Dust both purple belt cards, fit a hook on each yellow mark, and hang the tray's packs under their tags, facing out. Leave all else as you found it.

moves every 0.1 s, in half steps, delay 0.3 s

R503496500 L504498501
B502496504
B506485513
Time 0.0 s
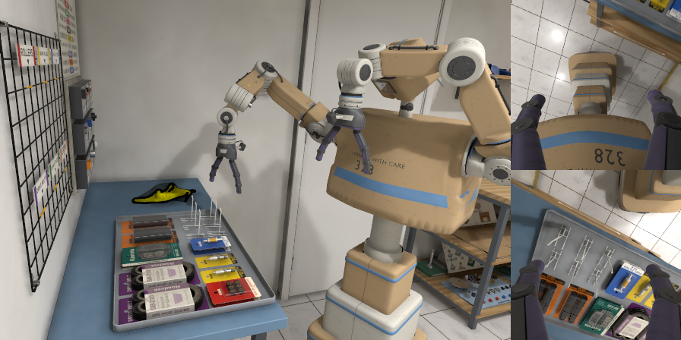C516 R483602540500600500569500428126t500426646i500574647e511510582 L565561477500600500431500572126t500575646i500426647e623492462

L500498500 B512471524
B518460534
B522451541
B523448544
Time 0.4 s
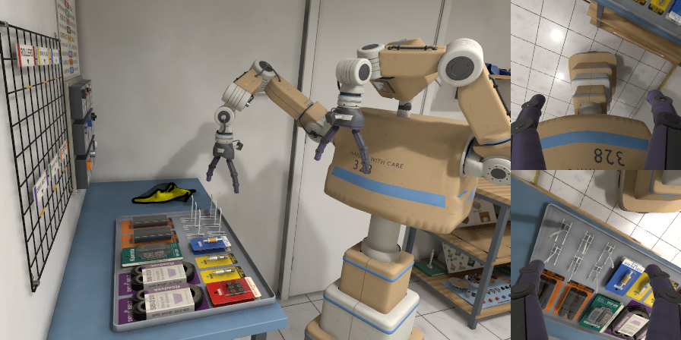C516 R479602538500600500571500430126t500426646i500574647e507510581 L563561477500600500429500570126t500575646i500426647e621492463

B522452541
B518460535
B513470526
B507484514
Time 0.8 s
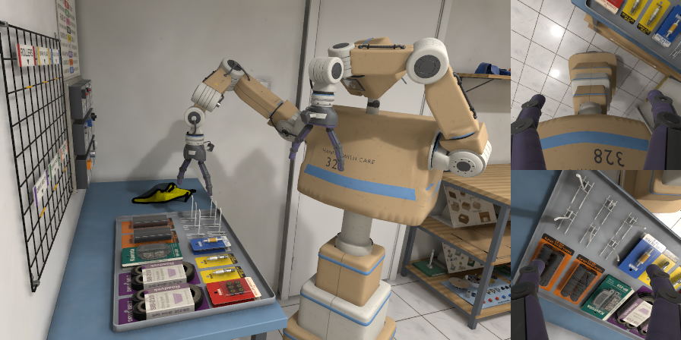C516 R452603527501600500580499440126t500426646i500574647e475510573 L543561479501600500420501560126t500575646i500426647e604492473

hold
hold
hold
hold
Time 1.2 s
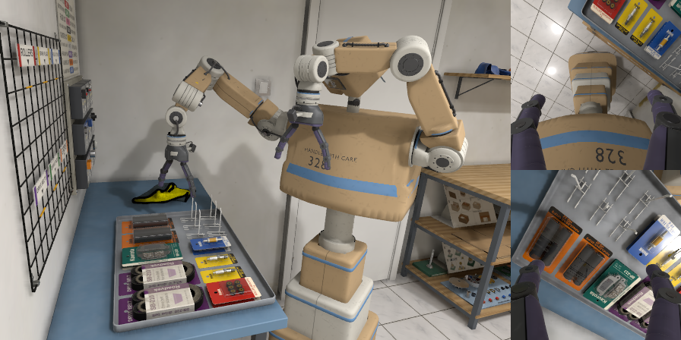C516 R445602522500600500583500444126t500426646i500574647e464510569 L538561478500600500417500556126t500575646i500426647e599492474

hold
hold
hold
R492496466476498506500t500502500i500498500
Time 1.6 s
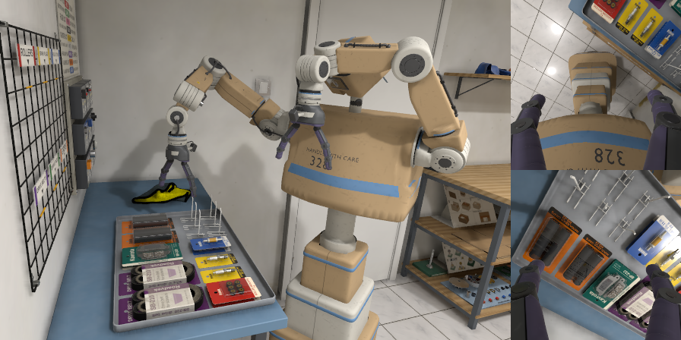C516 R445602522500600500583500444126t500426646i500574647e464510569 L538561478500600500417500556126t500575646i500426647e598492475

R478498435451496510500t500512500i500488500
R472490429443496513500
R472482435446496513500t500510499i500490499
R476474446450496514500t500507499i500490499
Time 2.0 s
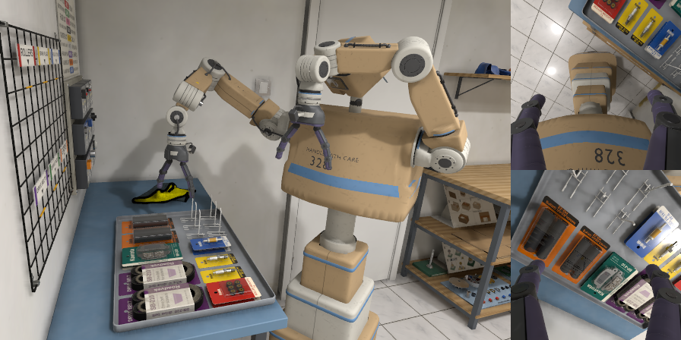C516 R443603517498599489583496445126t500427646i500572647e464511571 L538561478500600500417500556126t500575646i500426647e598492475

R476472457453496514500t500506500i500489500
R478470470455494514500t500505500i500488500
R476468482460494515500t500506500i500488500
R477468493463496515500t500507500i500495500
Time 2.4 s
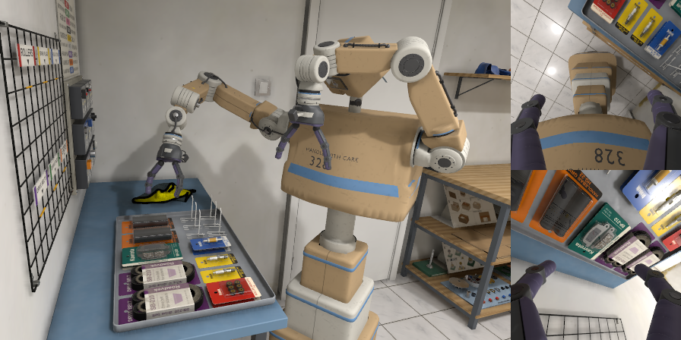C516 R436598502490586449587483453095t500443646i500554646e460526589 L538561478500600500417500556126t500575646i500426647e598492475

R479470497465496515500t500508500i500495500e503666530
R482472503468494515500t500508500i500496500e510666504
R478474513473496516500t500501500i500499500e523634499
R474474523473498516500t500506500i500485498
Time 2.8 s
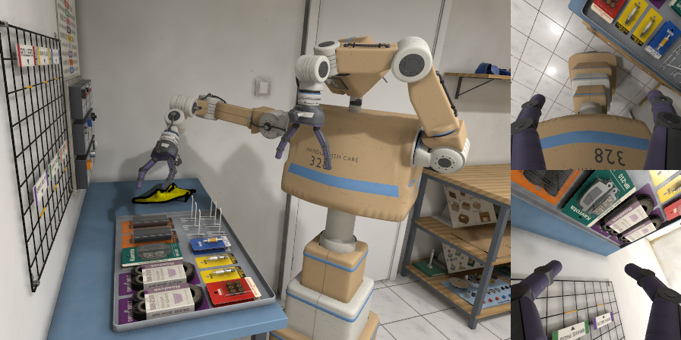C516 R430591499484567427590480462077t500451646i500545647e461553599 L538561478500600500417500556126t500575646i500426647e598492475

R472472531473498519500t500501500i500498500
R467470537471500520500t500503500
R465468539470502519500t500502500
R461462543469502520500
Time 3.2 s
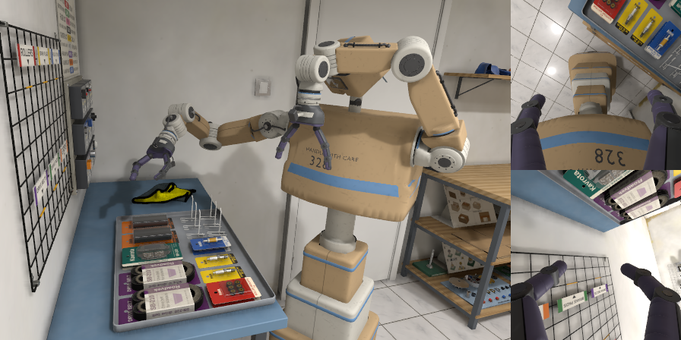C516 R425586501481550416593483468064t500456646i500536646e464573599 L538561478500600500417500556126t500575646i500426647e598492475

R458456548467504522500
R454450552463506523500i500501500
R451444558459508522500
R447436565455510524500
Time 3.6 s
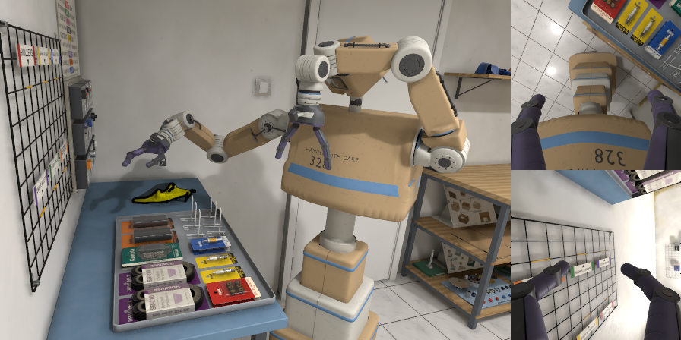C516 R415578511474523406595491471065t500458646i500540646e474588601 L538561478500600500417500556126t500575646i500426647e598492475

R443430573449514524500
R443426583445516526500
R446426591442518523500
R450432595440518522500
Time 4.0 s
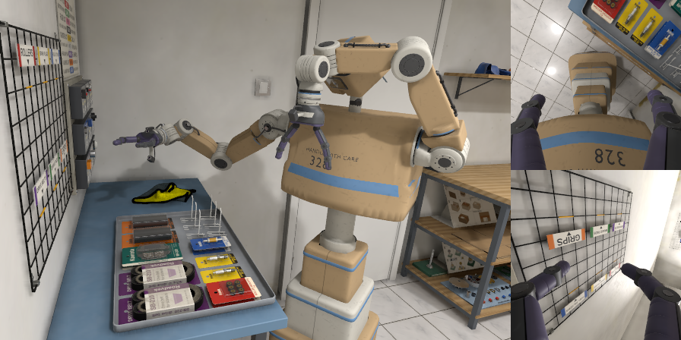C516 R403564525466487407594497466066t500459646i500541646e477594599 L538561478500600500417500556126t500575646i500426647e598492475

R454438601438518522500
R459452597440518519500
R466464593442518518500
R471478584443518516500
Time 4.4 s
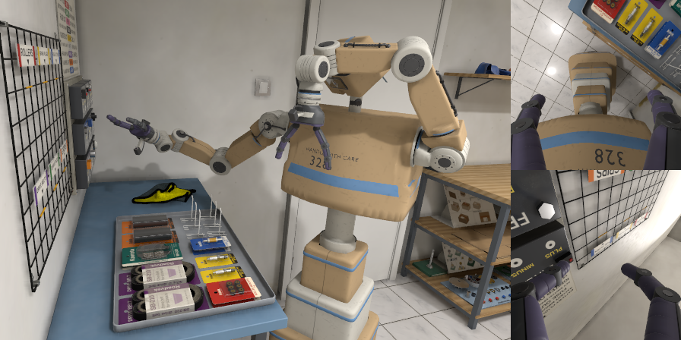C516 R391549547461444427589496455066t500459646i500541646e476597593 L538561478500600500417500556126t500575646i500426647e598492475

R477492571447516514500
R483500555448516513500
R488506540451516510500
R492508525451518507500
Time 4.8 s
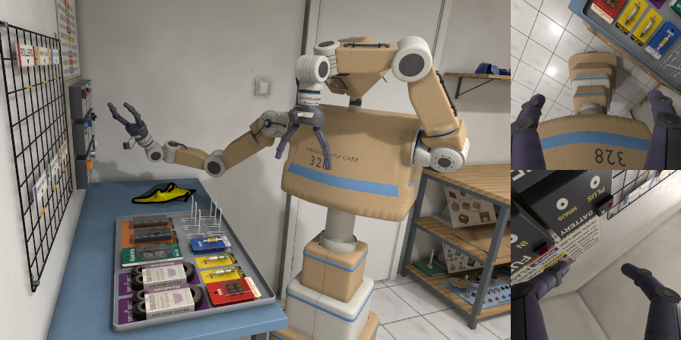C516 R384544566463416461584487447066t500459646i500541646e471596585 L538561478500600500417500556126t500575646i500426647e598492475

R497506516452518506500
R499502507453520501500
R500498503453522499500
R503492503451524494500
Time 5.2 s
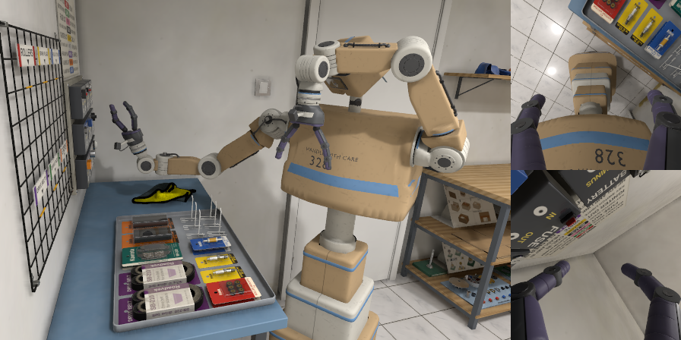C516 R381546573466406497578473443066t500459646i500541646e468596571 L538561478500600500417500556126t500575646i500426647e598492475

R503488505450528490500
R503486508448528483500
R502486513448528480500
R502490515446528473500
